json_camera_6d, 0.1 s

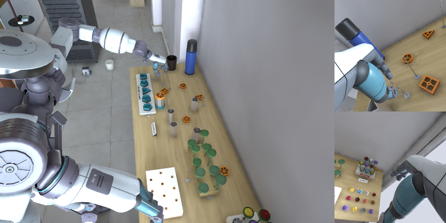R -96 207 472, -1 69 72, 99 9 -8, 119, tips 21 -14 152, 30 130 154, 6 130 155. L -41 -283 1618, 9 66 74, -95 29 -14, 11, tips 22 -35 154, 24 -80 154, 8 -54 93. Base. Camera 1931, 0 -69 -72
{"right": {"position": [-0.096, 0.207, 0.472], "rotation": [0.124, -0.715, 0.688, 0.992, 0.094, -0.081], "gripper": 0.119, "thumb": [0.021, -0.014, 0.152], "index": [0.030, 0.130, 0.154], "middle": [0.006, 0.130, 0.155]}, "left": {"position": [-0.041, -0.283, 1.618], "rotation": [0.312, 0.689, -0.654, -0.945, 0.293, -0.142], "gripper": 0.011, "thumb": [0.022, -0.035, 0.154], "index": [0.024, -0.080, 0.154], "middle": [0.008, -0.054, 0.093]}, "base": [0.000, 0.000, 0.000]}

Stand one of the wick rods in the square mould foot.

{"right": {"position": [-0.096, 0.207, 0.472], "rotation": [0.124, -0.715, 0.688, 0.992, 0.094, -0.080], "gripper": 0.119, "thumb": [0.021, -0.014, 0.152], "index": [0.030, 0.130, 0.154], "middle": [0.006, 0.130, 0.155]}, "left": {"position": [-0.042, -0.276, 1.624], "rotation": [0.312, 0.689, -0.654, -0.945, 0.294, -0.141], "gripper": 0.011, "thumb": [0.022, -0.035, 0.153], "index": [0.023, -0.081, 0.155], "middle": [0.009, -0.054, 0.093]}, "base": [0.000, 0.000, 0.000]}
